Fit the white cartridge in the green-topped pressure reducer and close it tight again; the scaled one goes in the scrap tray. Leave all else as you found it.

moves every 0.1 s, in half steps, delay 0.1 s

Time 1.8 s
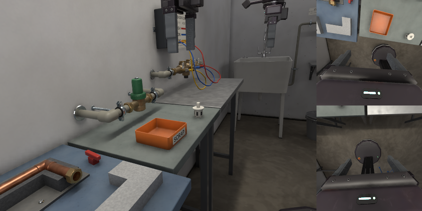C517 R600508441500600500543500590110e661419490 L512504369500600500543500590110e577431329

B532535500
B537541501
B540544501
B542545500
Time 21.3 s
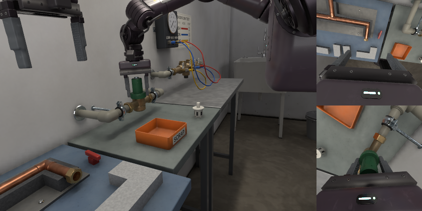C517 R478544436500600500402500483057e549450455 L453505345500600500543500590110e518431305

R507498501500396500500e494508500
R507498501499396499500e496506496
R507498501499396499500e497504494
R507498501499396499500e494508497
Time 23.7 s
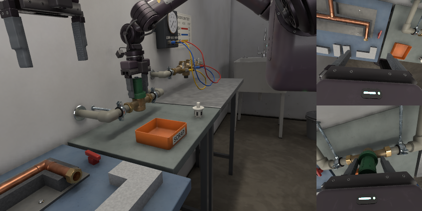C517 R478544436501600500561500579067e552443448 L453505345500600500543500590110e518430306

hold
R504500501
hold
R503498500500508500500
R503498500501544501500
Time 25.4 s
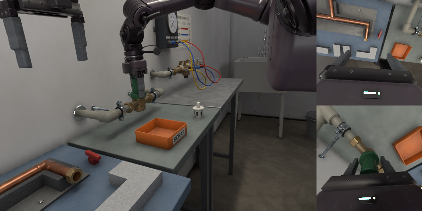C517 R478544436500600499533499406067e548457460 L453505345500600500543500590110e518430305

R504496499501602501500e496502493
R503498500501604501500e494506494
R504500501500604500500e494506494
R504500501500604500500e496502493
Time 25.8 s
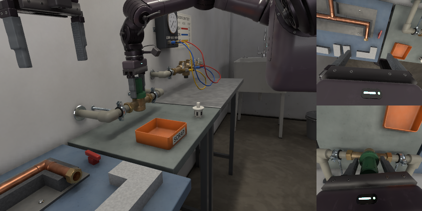C517 R478544435500600500456500410067e548457459 L453505345500600500543500590110e518431305

R503498500500604500500e496504493
R503498500500604500500e496508496
R503498500500604500500e497504494
R504498501500604500500e497500492
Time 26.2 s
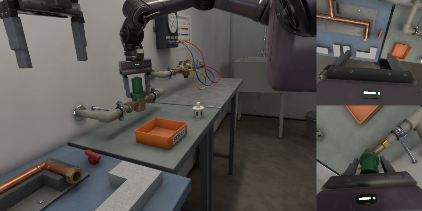C517 R478544435500600500405500469067e548457459 L453505345500600500543500590110e518431305

R504498501500604500500e496506496
R503500500500606500500e496506496
R503500500500606500500e496502493
R504498501500604500500e496502493
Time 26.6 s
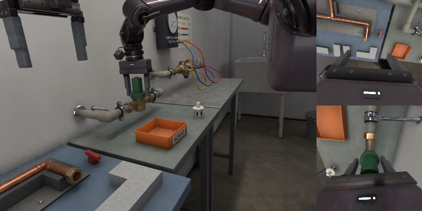C517 R478544435500600499412501548067e548457459 L453505345500600500543500590110e518431305

R504498501501604501500e496502493
R504500501501604501500e496502493
R503498500500604500500e494508494
R503498500500604500500e496508496
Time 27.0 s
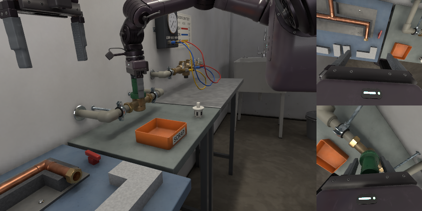C517 R478544435500600500473500596067e548457459 L453505345500600500543500590110e518431305

R503500500500604500500
R503500500500604500500e493522501
R503498503499596501500
R504498501499560501500
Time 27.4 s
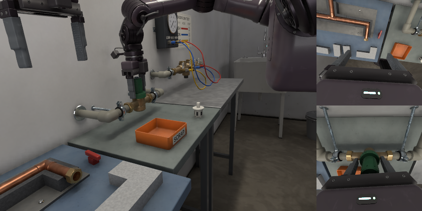C517 R478544435501600500551500586067e547459460 L453505345500600500543500590110e518431305

R504498501500520500500
hold
R504498499500500500476
hold
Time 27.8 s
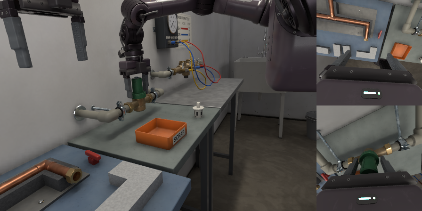C517 R478544436500600500572500570067e547461461 L453505345500600500543500590110e518431305

hold
hold
hold
hold
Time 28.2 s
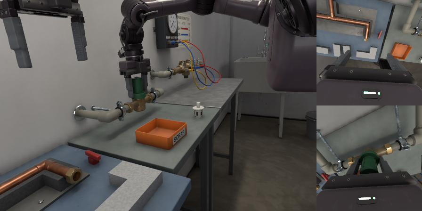C517 R478544435501600500572500570057e547461461 L453505345500600500543500590110e518431305

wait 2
R503500500500454500500
R503500500500410500500e500482483
R503500500500396500500
R503500500500396500500
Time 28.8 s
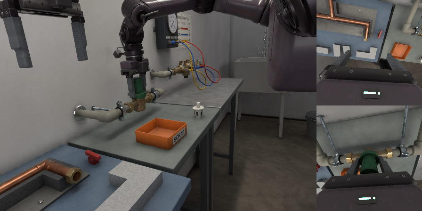C517 R478544435501600500545500590057e547459460 L453505345500600500543500590110e518431306

R503500500500396500500
R503500500500396500500e504476482
R503500500500396500500
R503500500500396500500
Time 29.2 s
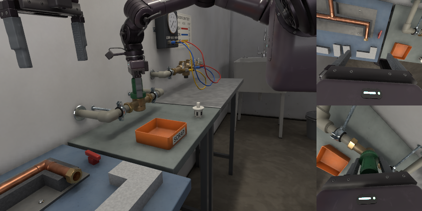C517 R478544436500600500467500594057e548454457 L453505345500600500543500590110e518431306

R503500500499396499500
R504500499499396499500e497498489
R504500499499394499500e497504494
R504500499499394499500e496506496
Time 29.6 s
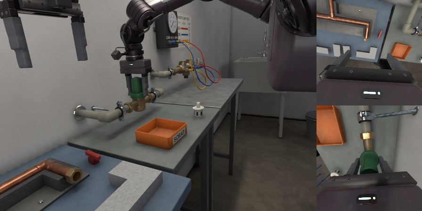C517 R478544436500600500409500542057e550450455 L453505345500600500543500590110e518431306

R504500499499396499500e494506494
R504500499499396499500e494506494
R504500499499396499500e494506494
R506500497500396497500e494508494
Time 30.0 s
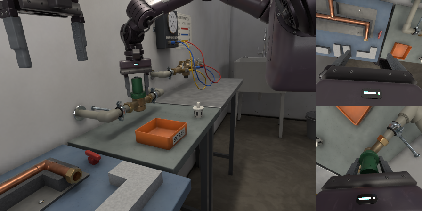C517 R478544436500600500407500463057e550449455 L453505345500600500543500590110e518431306

R506500497501396499500e493506493
R506500497501396499500e496504490
R507500499501396499500e496504490
R506500500501396499500e494506494
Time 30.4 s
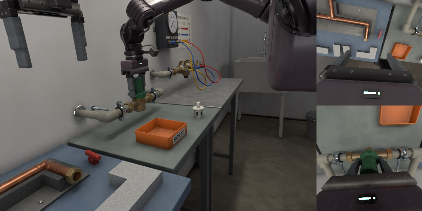C517 R477544436500600500461499408057e550449455 L453505345500600500543500590110e518431305

R506500500501396499500e493506493
R506500500501396499500e494504489
R506500500501396499500e496504490
R506500500501394499500e496504493
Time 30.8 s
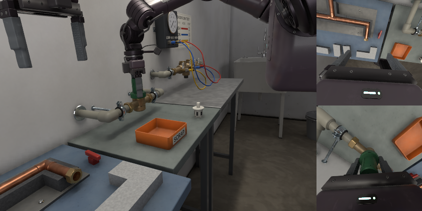C517 R477544435500600499540499408057e550449455 L453505345500600500543500590110e518431305

R506500500500396500500e494506494
R506500500500396500500e496506496
R504500501500396500500e496506496
R504500501500396500500e497500492
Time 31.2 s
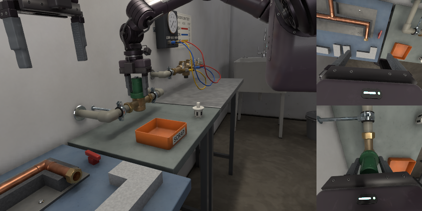C517 R478543435500600500594500465057e550449454 L453505345500600500543500590110e518431305

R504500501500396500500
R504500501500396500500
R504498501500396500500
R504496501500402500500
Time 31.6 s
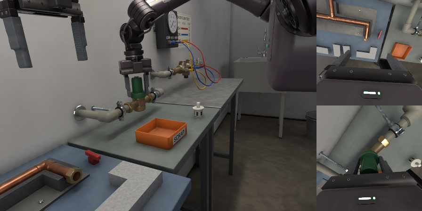C517 R478543435500600500590500543057e551446452 L453505345500600500543500590110e518431305

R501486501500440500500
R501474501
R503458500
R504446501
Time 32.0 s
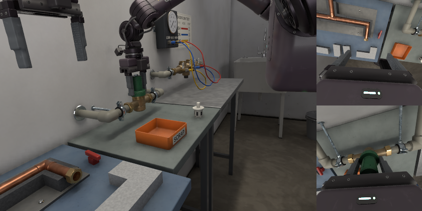C517 R478541435501600500561500579057e552442448 L453505345500600500543500590110e518431306

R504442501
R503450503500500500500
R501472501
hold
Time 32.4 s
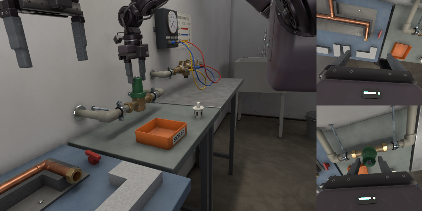C517 R478529435500600500561500579047e556437446 L453505345500600500543500590110e518431305

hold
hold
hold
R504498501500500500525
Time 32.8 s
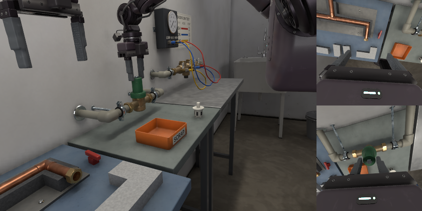C517 R478529435501600500561500579043e556436446 L453505345500600500543500590110e518431306

hold
hold
hold
hold
hold
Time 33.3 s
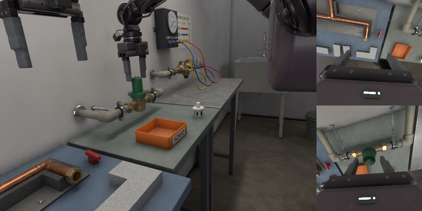C517 R478528436501600500561500579068e556436446 L453505345500600500543500590110e518431305

R503514500500508500500
R503542500500524500500
R501556501500534500500
R501554501500538500500
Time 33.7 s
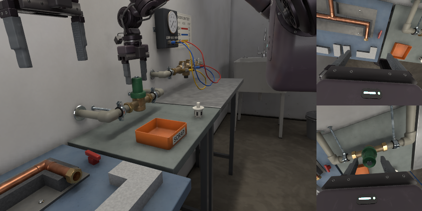C517 R478533435501600500568499574068e554439447 L453505345500600500543500590110e518431306

R503542500500538503500
R506528500500538503500
R504516501500528500500
R504506501500512500500
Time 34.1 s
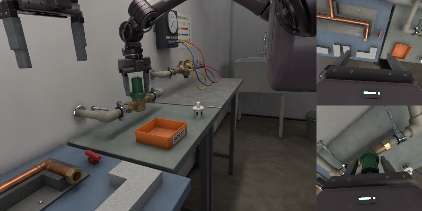C517 R478543435500600500586500551068e551445451 L453505345500600500543500590110e518431305

hold
hold
R501498501500500500475
hold
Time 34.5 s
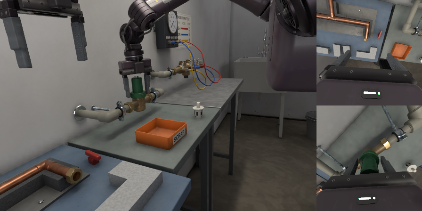C517 R478544435500600500589500546068e551446451 L453505345500600500543500590110e518431305

hold
hold
hold
hold
